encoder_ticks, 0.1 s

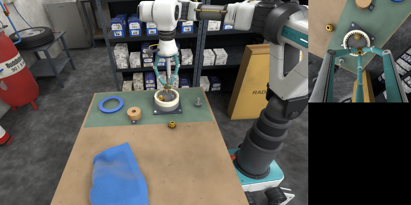R joints 92 49 -75 111 -88 102 -25, 467 -150 929, 0 1 -100, -6 -100 -1, 20, tips 0 -15 199, 15 8 200, -14 9 200. Torso joints 270. Base. Camera 579 491 1374, -5 -76 -65, -99 12 -6
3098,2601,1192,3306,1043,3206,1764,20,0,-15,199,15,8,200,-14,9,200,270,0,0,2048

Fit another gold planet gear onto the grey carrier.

3088,2618,1188,3302,1032,3203,1746,5,0,-3,195,0,0,194,2,0,194,270,0,0,2048
